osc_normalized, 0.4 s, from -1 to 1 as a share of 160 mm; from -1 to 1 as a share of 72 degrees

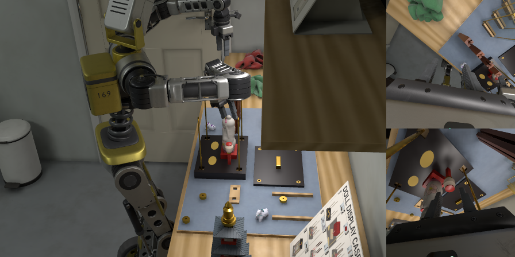R 390 -83 156, 18 -29 -94, 86 52 0, 40. L 470 223 304, 0 -1 -100, 11 -99 1, 57. Base. Camera -165 -1656 1186, 21 82 -54, 96 -28 -6

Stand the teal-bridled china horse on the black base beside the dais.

[0.011, -0.100, 0.531, 0.014, 0.010, 0.070, 0.27, 0.000, 0.000, 0.000, 0.000, 0.000, 0.000, -0.04, 0.000, 0.000, 0.000]
